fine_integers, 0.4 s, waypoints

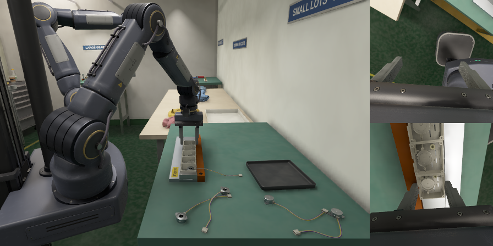R 450 41 918, 0 0 -100, -90 43 0, 50. L 289 339 1183, 0 0 -100, 0 -100 0, 110. Base. Camera 106 -736 1259, 37 88 -29, 92 -39 -2
45030,4120,91801,16765,-26506,8,5009,28922,33928,118342,31398,2,-32,11000,0,0,0

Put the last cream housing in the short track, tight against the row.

45022,4125,91747,16761,-26491,39,6509,28921,33937,118342,31408,1,-18,11000,5,20,6
